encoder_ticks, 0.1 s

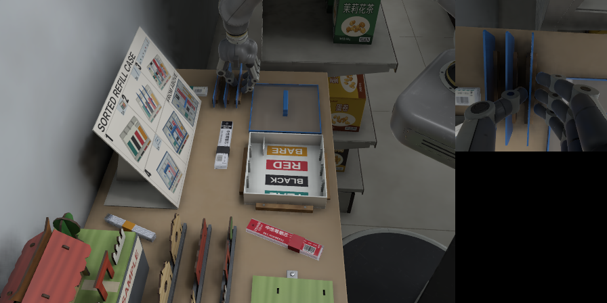R joints 12 60 22 86 145 -45 13, 697 1 42, 10 -14 -99, -81 -58 0, 11, tips 0 -18 176, 30 16 178, 0 16 178, -30 16 178. Torso joints 853. Base. Camera -67 861 894, 49 -50 -71, -75 -66 -4
2179,2736,2298,3032,3697,1541,2194,11,0,-18,176,30,16,178,0,16,178,-30,16,178,853,0,0,2048

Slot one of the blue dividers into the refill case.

2179,2736,2298,3032,3696,1541,2194,11,0,-16,176,30,14,178,0,14,178,-30,14,178,853,0,0,2048
